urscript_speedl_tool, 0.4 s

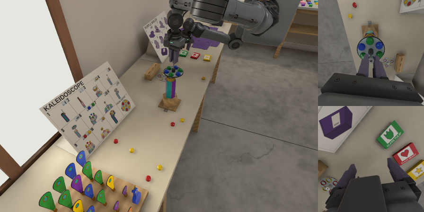R 178 685 1403, -11 98 15, 84 1 55, 94. L 74 501 917, 2 100 5, -79 -1 61, 17. Base. Camera 778, 0 67 74, 100 1 0

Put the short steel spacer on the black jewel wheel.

speedl(in_tool([0.000, 0.000, 0.000, 0.00, 0.00, 0.00]), a=5) # right
rq_move(0) # right
speedl(in_tool([0.002, 0.001, 0.022, -0.01, -0.01, 0.00]), a=5) # left
rq_move(254) # left
set_base([0.000, 0.000, 0.000])
